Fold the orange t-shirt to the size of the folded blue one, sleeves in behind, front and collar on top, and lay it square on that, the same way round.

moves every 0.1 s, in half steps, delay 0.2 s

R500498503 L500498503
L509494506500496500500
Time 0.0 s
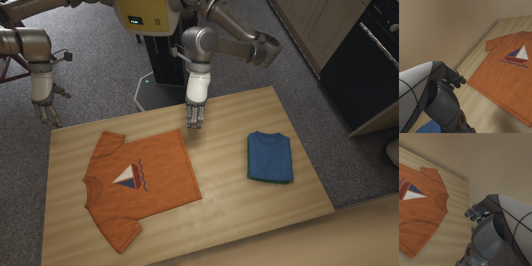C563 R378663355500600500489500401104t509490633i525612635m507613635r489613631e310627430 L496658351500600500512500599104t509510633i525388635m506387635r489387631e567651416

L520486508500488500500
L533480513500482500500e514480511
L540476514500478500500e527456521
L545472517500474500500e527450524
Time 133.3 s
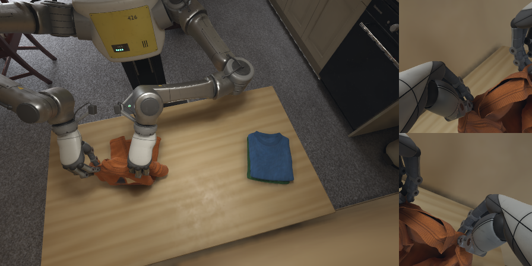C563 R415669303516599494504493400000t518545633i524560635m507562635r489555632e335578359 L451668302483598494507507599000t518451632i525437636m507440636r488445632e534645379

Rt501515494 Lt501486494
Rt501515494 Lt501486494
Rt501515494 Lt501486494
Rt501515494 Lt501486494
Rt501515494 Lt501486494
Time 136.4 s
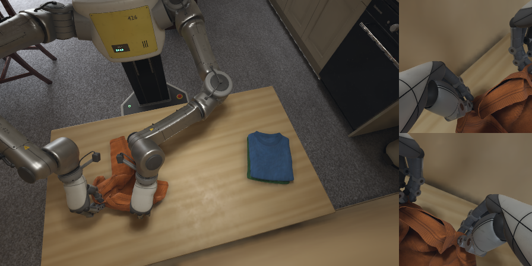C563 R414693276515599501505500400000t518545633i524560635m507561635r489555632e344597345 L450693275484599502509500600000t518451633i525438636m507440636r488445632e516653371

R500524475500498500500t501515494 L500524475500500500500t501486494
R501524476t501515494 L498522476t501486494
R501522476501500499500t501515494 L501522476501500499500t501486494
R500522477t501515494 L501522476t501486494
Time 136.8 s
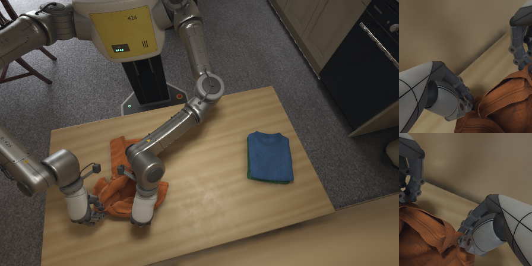C563 R414699270516599502506501400000t518545633i524560635m507561635r489555632e346603343 L450699268484599503509499600000t518451633i525438636m507440636r488445632e509654369

R498520479t501515494 L501520479500500500500t501486494
R500518480500500500500t501515494 L501520482500500500500t501486494
R501518482501500501500t501515494 L500518483t501486494
R501514482t501515494 L500516483500500500500t501486494
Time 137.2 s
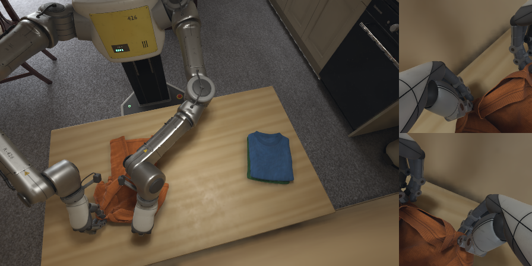C563 R414704264516599503506502400000t518545633i524560635m507561635r489555632e348610340 L450704263485599504509497600000t518451633i525438636m507440636r488445632e501654367

R500514486t501515494 L501514484t501486494
R501508493t501515494 L500508492t501486494
R500502500500500500500t501515494 Lt501486494
Rt501515494 Lt501486494
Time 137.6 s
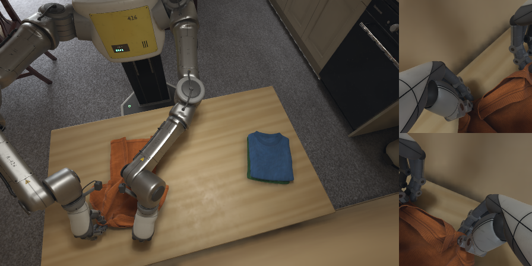C563 R414708260515599504506503400000t518545633i524560635m507561635r489555632e350616339 L450708258485599505510496599000t518451633i525438636m507440636r488445632e492653365

Rt501515494 Lt501486494
Rt501515494 Lt501486494
Rt501515494 Lt501486494
R503496503t501515494 L501496507t501486494
R504496501t501515494 L503496508t501486494
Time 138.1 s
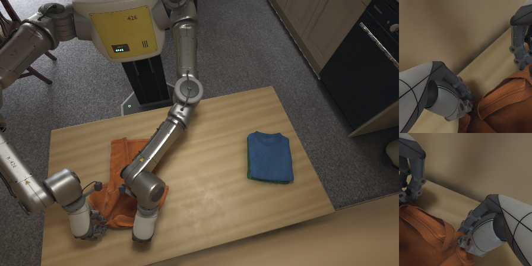C563 R414708260515599504506503400000t518545633i524560635m507561635r489555632e350617339 L450708258485599505509497600000t518451633i525438636m507440636r488445632e491653365

Rt501515494 Lt501486494
Rt501515494 Lt501486494
Rt501515494 Lt501486494
Rt501515494 Lt501486494
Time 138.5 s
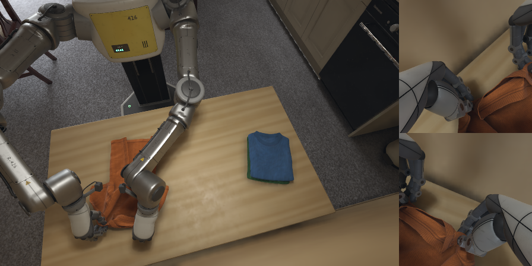C563 R414708260516599504506503400000t518545633i524560635m507561635r489555632e350617339 L450708258485599505509497600000t518451633i525438636m507440636r488445632e492654365

Rt501514494i499489496 Lt501487494i498513495
R501498501t500508497i499493497m500497498r500503500 L501498504t500495498i499509497m500503498r500497500
R501498499t499498500i500500499m500500499r500507500 L501500501t499504501i500503499m500500499r500494500
R500500497t498491501i500506500m500504500r500508499 L501500499t498512502i500497499m500495500r500489500
R500500497t499493501i500504500m500502500r500506500 L501498499t498509502i500500499m500498500r500495500
R501500496t499492501i500506501m500505501r500506500 L500498497t498510501i500496500m500495500r500495500
R501500493t499497500i500503500m500503500 L500498497t499503500i500498500m500498500r500499500
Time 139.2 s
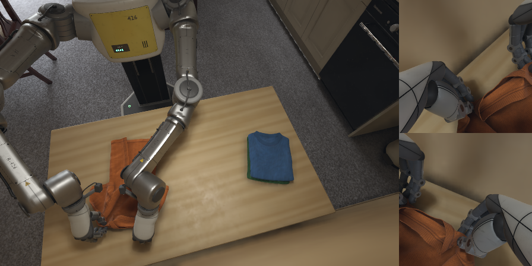C563 R414708259516599504506504400005t517541633i525561635m507563635r489562631e350618338 L450709258485599505509497600002t517457634i525439635m507439635r488439632e490653365

R501500493t499495500i500505500m500505500r500506500 L501498496500500500500t499504499i500495500m500495500r500495500
R501498493t500498500i500502500m500502500r500502500 L499502499t500501499i500498500m500499500r501498500e434478496
R500494492497500500500t499496500i500504500m500504500r500504500 L497502500t499504500i500496500m500496500r501495500e431470499
R500492492494502500500i500502500r500502500 L503490494494498500500r500497500e452472500
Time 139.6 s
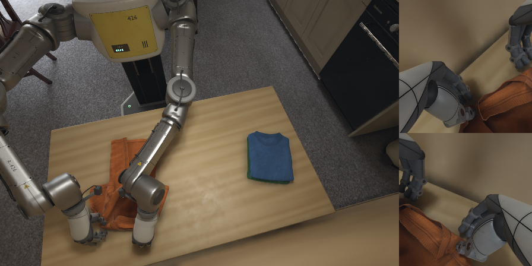C563 R414709257516599505506504400017t516534634i525568635m507568635r489568631e351620338 L450709255484599505510496599014t516465634i525435635m507434635r488434632e483651364

R501490490492502500500t499495500i500505500m500505500r500505500 L506478491489498500500t499505500i500494500m500494500r500494500e500484494
R503484492492500500500t500498500i500502500m500502500r500502500 L506478497490498501500t500502500i500497500m500498500r500498500e541492496
R501478496492502500500t499496500i500504500m500504500r500504500 L508478503492498500500t499505500i500495500m500496500r500496500e557494497
R496472501489502500500t500498500i500502500m500502500r500502500 L510472507492498500500t500503500i500498500m500498500e564492498
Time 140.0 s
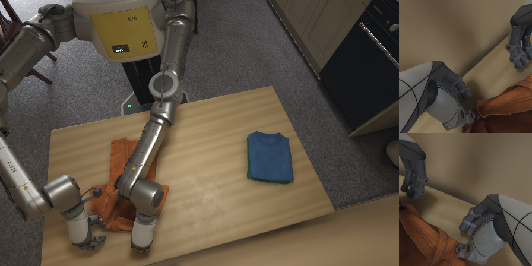C563 R414708254516599501505500400026t515530634i525572635m507572635r489572631e352620338 L450708252485599501509500600023t515469634i525430635m507429635r489429632e475645364

R493462504490502501500t499496500i500504500m500504500r500504500 L510462513490498501500t499505500i500495500m500495500r500495500e571484500
R489456511492502503500t500498500i500502500m500502500r500502500 L514456517490498501500t500502500i500498500m500498500r500498500e568478503
R485452518493502501500t499496500i500504500m500503500r500504500 L523452523493498499500t499504500i500496500m500495500r500496500
R479450527496502501500t500498500i500502500r500502500 L531448528t500502500i500498500m500498500r500498500
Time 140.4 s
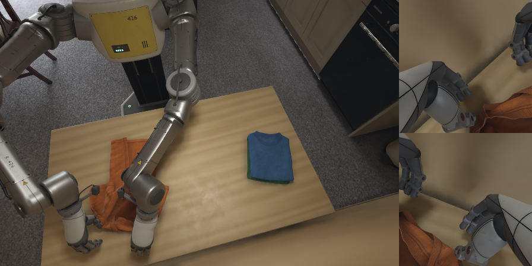C563 R413702253516599494504493400033t515526634i525576635m507576635r489576631e352613339 L451702251485599494507507600032t515473634i525425635m507425635r489424632e491642363

R473448535499502504500t499496500i500503500m500503500r500503500 L538448535499500499500t499504500i500496500m500496500r500496500
R469450545500502506500t500498500 L545450542500498497500
R462452553503502506500t500498500e465454527 L554452551501498496500
R456458558506502506500e459458530 L560456556504500496500
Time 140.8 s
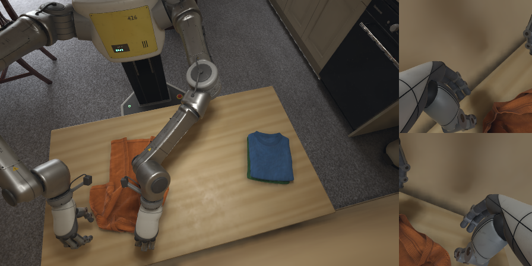C563 R408692258514598490503489401040t514523634i525579635m507579635r489580631e346603343 L458692256486599490506511599039t514477634i525421635m507421635r489421632e508634366

R454462561507502507500e458464531 L564462558506498494500
R452470562506502508500 L564470558507498493500e560466531
R455478562506502508500 L563478559507498493500e557470534
R458482560507502507500 L560482556507498493500e551476534
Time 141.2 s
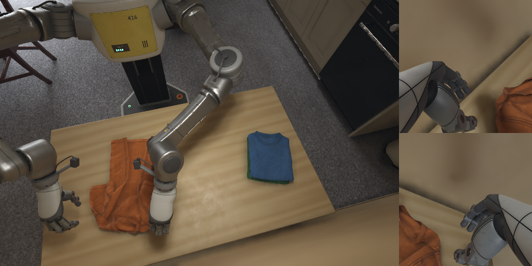C563 R399683269510599491501491400043t514521634i525580635m507580635r489581631e337592350 L470683268490599491505509599043t514479634i525419635m507419635r489419632e525626373

R461488554509502508500 L557488551507498493500e543480531
R463490548506502508500 L550490544506498494500e534484525
R471494541504502507500e470506516 L541494538506498494500e528488522
R478496534506502506500e470516510 L533496532503498494500e520490517
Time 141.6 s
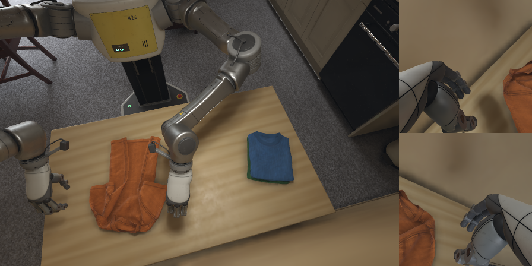C563 R389679282505600495500495400043t514521634i525580635m507580635r489581631e327586358 L483679280496600495503505600043t514479634i525419635m507419635r489419632e538620381

R482500524504502504500e483510506 L521498524
R490498516500502503500 L513498515501500499500
hold
hold
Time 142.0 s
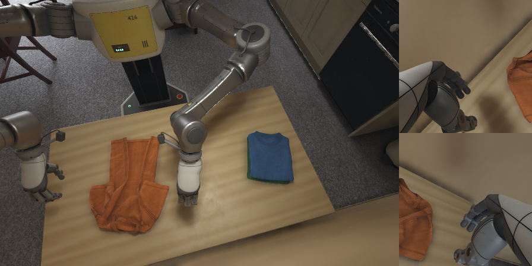C563 R383678289501600497499497400043t514521634i525580635m507580635r489581631e321586362 L490678286499600497502504600043t514479634i525419635m507419635r489419632e544617386

R500500503
hold
hold
L501498501
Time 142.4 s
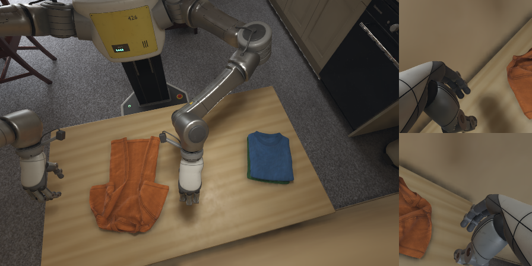C563 R383678290500600497498497400043t514521634i525580635m507580635r489581631e321586362 L491678287500600497502503600043t514479634i525419635m507419635r489419632e545617387

hold
L500498500
hold
hold
hold
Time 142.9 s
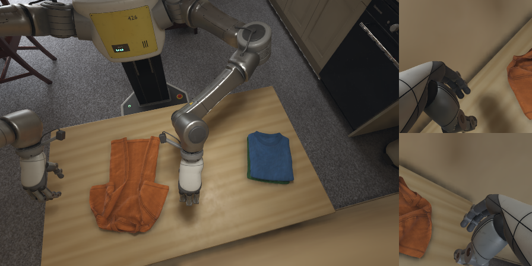C563 R383678290500600497498497400043t514521634i525580635m507580635r489581631e321586362 L491678287500600497502503600043t514479634i525419635m507419635r489419632e545617386

R524502501494498500500t500503500i500497500m500497500r500497500
R548508500487498499500t501506500i500494500m500494500r500494500
R559510497484498501500t501509500i500491500m500491500r500491500
R564510498484498501500t502510500i500490500m500490500r500490500
R564512498483498500500t502510500i500489500m500489500r500489500
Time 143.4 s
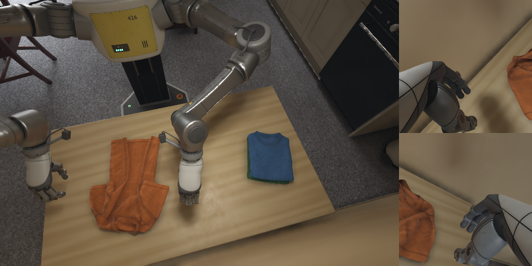C563 R387679289501600493499493400037t514524634i525577635m507577635r489578631e324586360 L491678287500600497502503600043t514479634i525419635m507419635r489419632e545617386

R566512498484498499500t502510500m500493500r500493500 L500498503
R566514498484498499500t500502500i500495500m500495500r500495500
R568514497483498500500t500503500i500496500m500496500r500496500
R568520497483498500500t500501500i500498500m500499500e573522466
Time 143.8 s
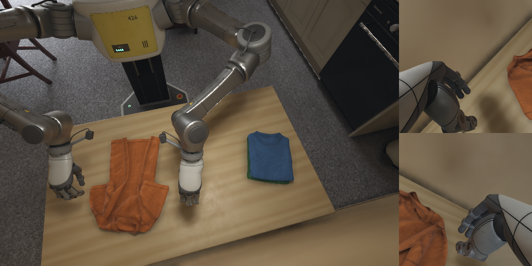C563 R402682288500598481500481402012t516536634i525565636m507565635r489565631e336587353 L491678287500600497502503600043t514479634i525419635m507419635r489419632e545617386

R568526497483498500500t501508498i499495498m500498499e579528466
R566532498484498499500t500501500i500499500m500499500
R565536497484498499500t500502500i500498500m500499500
R562538494483498500500t500506498i499496499m500498499
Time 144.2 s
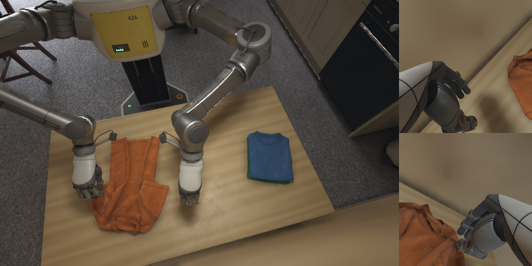C563 R417687286501595470502469405005t517540634i525560635m507562635r489562631e351592346 L491678287500600497502503600043t514479634i525419635m507419635r489419632e545617386

R559542491484498501500t500499500i500501500m499500500
R552552484t499497501m500501500
R544562476496500499500m500501501
R527564467
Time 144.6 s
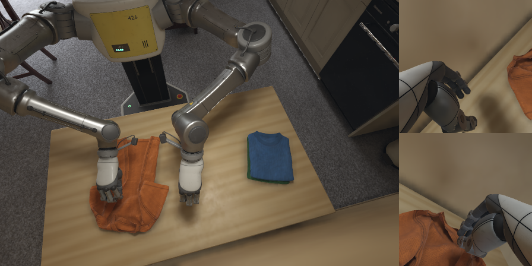C563 R431696284501591459503459409000t518544633i524558634m506560635r489561631e366601340 L491678287500600497502503600043t514479634i525419635m507419635r489419632e545617386

R510556459
R497536452
R493518448
R488506446
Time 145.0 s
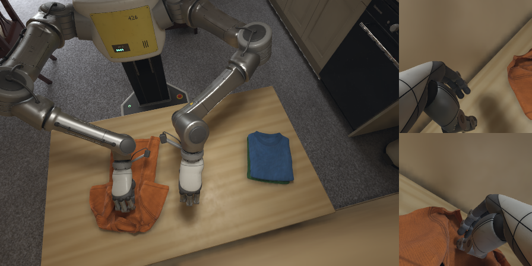C563 R438709277501591458503458409005t517539634i525561635m506561636r489561631e374614337 L491678287500600497502503600043t514479634i525419635m507419635r489419632e545617386

R483498444
R477496444
R473496445t500501500
R473496448
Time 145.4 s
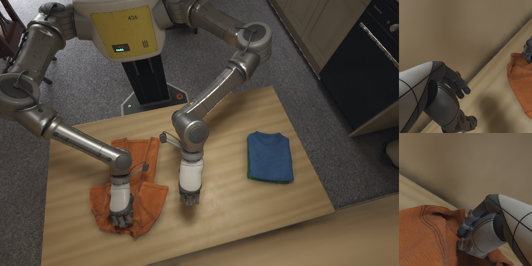C563 R436712265501591458503458409005t517539634i525561635m506561636r489561631e375619336 L491678287500600497502503600043t514479634i525419635m507419635r489419632e545617386

R477496455
R486496475
hold
hold
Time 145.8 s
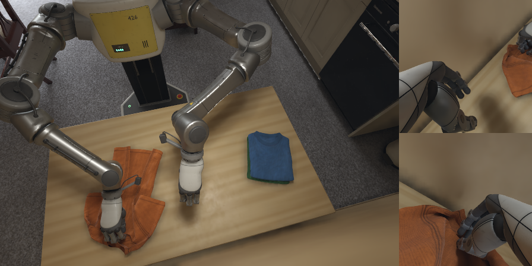C563 R431712253501591458503458409005t517540634i525561635m506561636r489561631e373621336 L491678287500600497502503600043t514479634i525419635m507419635r489419632e545617386

hold
R499498501
hold
hold
R497500503
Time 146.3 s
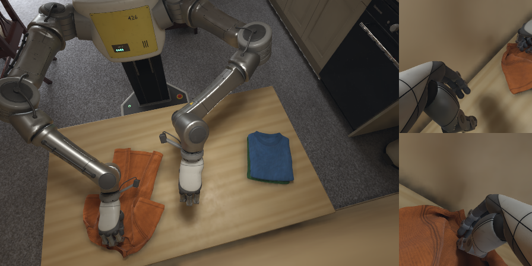C563 R430712252502591458503458410005t517540634i525561635m506561636r489561631e373622336 L491678287500600497502503600043t514479634i525419635m507419635r489419632e545617386

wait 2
R499498501
hold
L496500510500508500500t499503500i500497500m500497500r500497500
L492502523501522499500t499507500i500494500m500493500r500493500
L489504534501532499500t498509500i500491500m500491500r500491499
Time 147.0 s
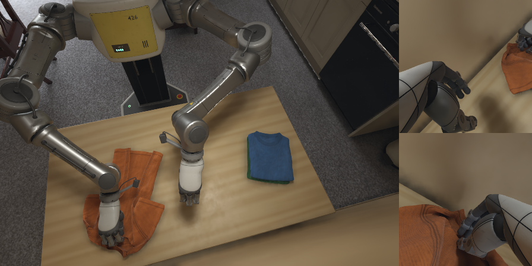C563 R430712252502591458503458410005t517540634i525561635m506561636r489561631e373622336 L491678287500600497502503600043t514479634i525419635m507419635r489419632e545617386

L489504540501534499500t498510500i500490500m500490500r500490499
L487504544501534499500t498511500i500489500m500490500r500489500
L486506545501536499500t498511499i500489500m500489500r500489500
L483508548501536499500t498511499i500489500m500489500r500489500
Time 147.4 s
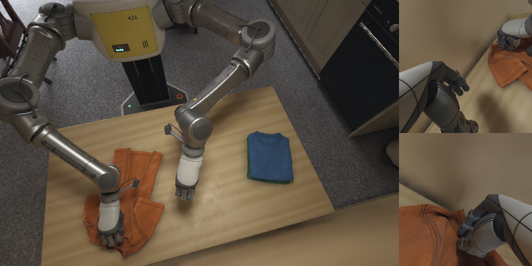C563 R430712252502591458503458410005t517540634i525561635m506561636r489561631e373622336 L489680293500600498523502597062t512488634i525410635m507409635r489409631e549617390

L483508551501534499500t498510500i500491500m500490500r500491500e513492515
L480508554503534500500t499506500
L482506555503536500500
L478508554501536499500
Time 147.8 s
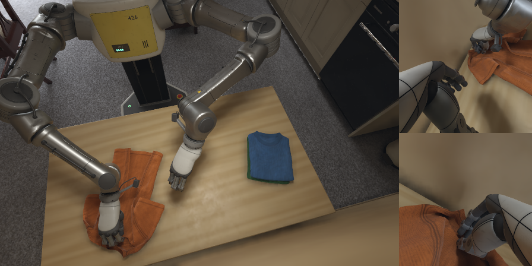C563 R430712252502591458503458410005t517540634i525561635m506561636r489561631e373622336 L486681303501600498548501588091t510503634i525395635m507395635r489395631e553616395

L471510550501534499500
R499498501 L461512545504536499500
L454514538504536499500
L448516536501534499500
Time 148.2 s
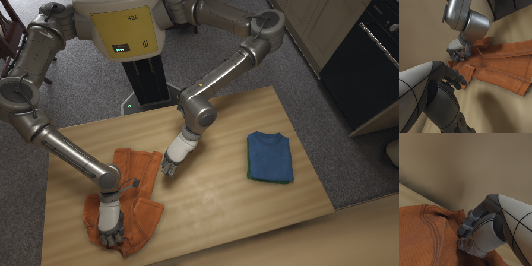C563 R430712252502591458503457410005t517540634i525561635m506561636r489561631e373622336 L481684315502600498570500572096t510505634i525393635m507393635r489393631e556615398

L448516536501534499500
L451514536503536500500
L452514534503536500500e476508473
L452514531501534499500e474512472
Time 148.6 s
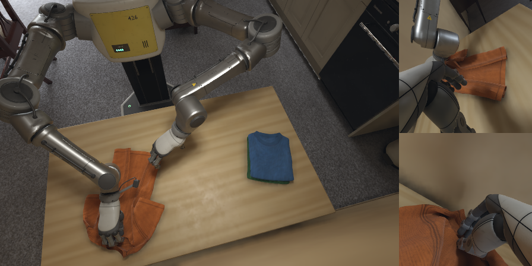C563 R430712252502591458503458410005t517540634i525561635m506561636r489561631e373622336 L471687323503600499586498550096t510505634i525393635m507393635r489393631e553617394

L451516527501534499500e470520468
L449522520501534499500
L451526510501534499500
L453528504501534499500
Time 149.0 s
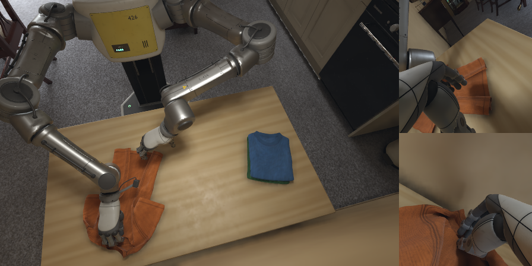C563 R430712252502591458503458410005t517540634i525561635m506561636r489561631e373622336 L460691329504600500597496525096t510505634i525393635m507393635r489393631e548619389

L456526504501534499500
L458524506501528499500
L462520504
L472516503
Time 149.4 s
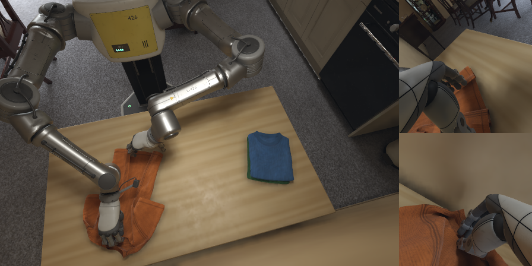C563 R430712251502591458503458410005t517540634i525561635m506561636r489561631e373622336 L450697330505600499600495498096t510505634i525393635m507393635r489393631e539626381

hold
hold
hold
L500498503
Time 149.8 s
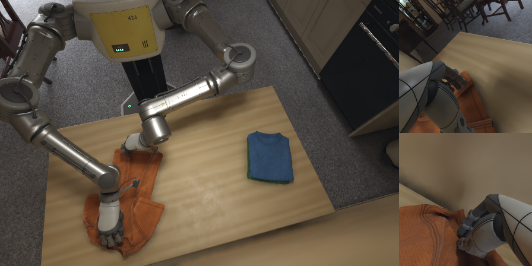C563 R430712252502591458503458410005t517540634i525561635m506561636r489561631e373622336 L444701331505600500600495493096t510505634i525393635m507393635r489393631e534629377

L500502500
L500512497500502500500
L499520493e487514490
L497526492500502500500
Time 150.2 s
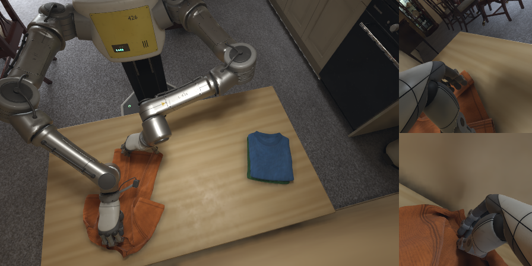C563 R430712252502591458503458410005t517540634i525561635m506561636r489561631e373622336 L444701330505600500600495493096t510505634i525393635m507393635r489393631e534629377

L497528492
L499528493500502500500
L500526492500504500500
L499522493
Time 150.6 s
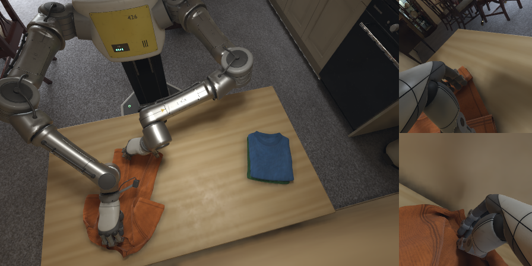C563 R430712252502591458503458410005t517540634i525561635m506561636r489561631e373622336 L444707328505600500600495491096t510505634i525393635m507393635r489393631e532632376

L499514496t500499500i500501500r500502500
L496506501t500494501i499504501m500502500r500506500
L494500503t500486501i499508501m500504500
L494498503499500499500t501479501i499512501m500507500r500504500
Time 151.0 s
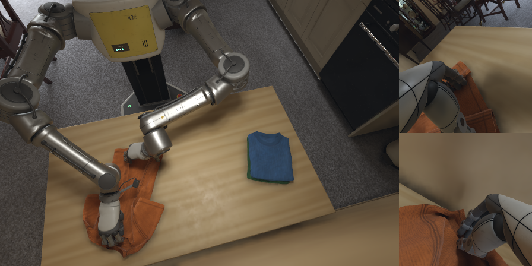C563 R430712251502591458503458410005t517540634i525561635m506561636r489561631e373622336 L444712326505600500599495490095t510505634i525393635m507393635r489393631e530637375

L494498503t500481500i500511501m500507500r500503500
L494498503t500485499i500510500m500508500r500505500
L494498503t499491498i500508499m500508500r500508500
L494498503t499495498i500507498m500509499r500510500
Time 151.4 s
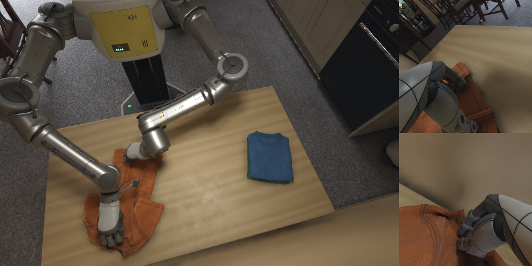C563 R430712251502591458503458410005t517540634i525561635m506561636r489561631e373622336 L442712327506600500599494490066t513485635i524406637m507400635r489399631e529636375

L496498501t499500499i500503499m500506500r500506500
L496498501499500499500t498508500i500497500m500501500r500501500
L494498503t498510500i501496500m500501500r500501500
L494498503t498512500i501493500m500497500r500497500
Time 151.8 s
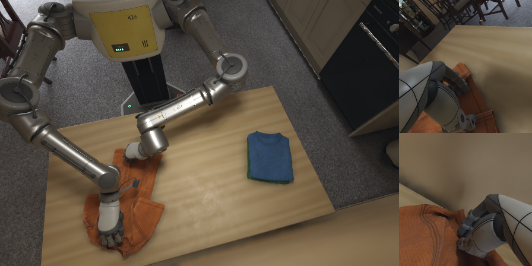C563 R430712252502591458503458410005t517540634i525561635m506561636r489561631e373622336 L441712327506600500599494490048t514476633i524415635m507410635r489409631e529637374

L494498503t499505500i500498500m500501500r500501500
L494498503501500499500t499503500i500499500m500499500r500499500
L494498503t500497500i500501500r500501500
L494498503499500499500t501492500i500503500m500501500r500504500
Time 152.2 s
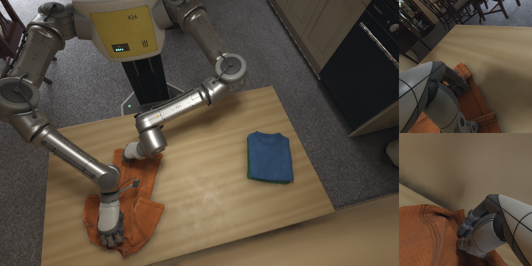C563 R430712252502591458503458410005t517540634i525561635m506561636r489561631e373622336 L440712327506600499599494490063t512489633i525409635m507409635r489408631e528636374

L496498501t501490500i500505500m500502500r500506500
Lt500492500m500503500
Lt500496500i500503500m500503500r500504500
L500498503t500499500i500502500m500503500r500504500
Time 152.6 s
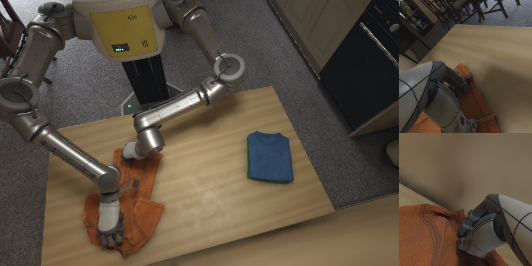C563 R430712252502591458503458410005t517540634i525561635m506561636r489561631e373622336 L439712327507600499599493490054t513482634i525412635m507410635r489412631e527636373

Lr500504500
Li500501500m500502500r500503500
Lr500502500
L500498503499500496500t499503500i500498500m500499500r500498500
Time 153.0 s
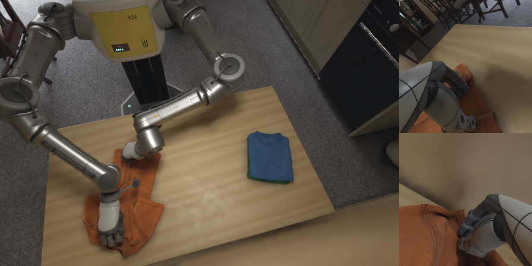C563 R430712251502591458503458410005t517540634i525561635m506561636r489561631e373622336 L439712327507600499599493490048t514479634i525415635m507413635r489418631e527636373

L500496503500500492500t498511500i500492500m500492500r500490500e486482492
Re511504500 L500496503500500492500t497516500i500487500m500488500r500484500
L504496501t498514500i500489500m500489500r500485500
L507496501m500494500
